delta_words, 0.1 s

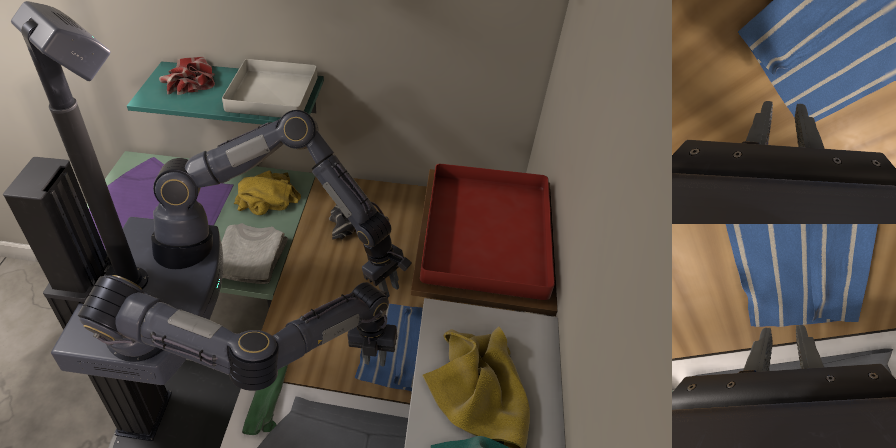R 70 1325 873, 8 100 -2, 97 -9 -22, 27. L 122 1325 1099, 22 97 -6, -75 13 -65, 26. Base. Camera 2154, -1 70 72, 100 2 0

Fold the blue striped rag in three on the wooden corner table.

R left 8 up 8 away 2 tipleft 1 L left 11 up 8 away 1 tipaway 2 cw 8 tipleft 2 B500500500
